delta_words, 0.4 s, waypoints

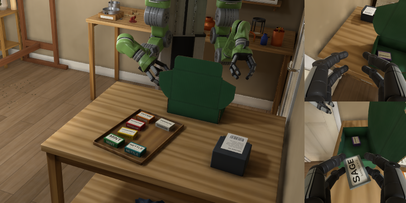R 99 681 1533, 79 53 -31, -37 0 -93, 39, tips 18 -28 146, 18 27 147, -18 30 147, -18 -30 147. L 454 646 1538, -2 65 -76, -100 0 2, 31, tips 18 23 147, 18 -24 147, -18 -24 147, -18 24 147. Base. Camera 808, 2 46 89, 100 -5 0

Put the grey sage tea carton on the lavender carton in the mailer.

R right 85 down 2 near 16 ccw 5 open 1t500500500i500500500m500487497r500516496 L right 0 open 1t500500500i500499500m500499500r500501500 B500500500
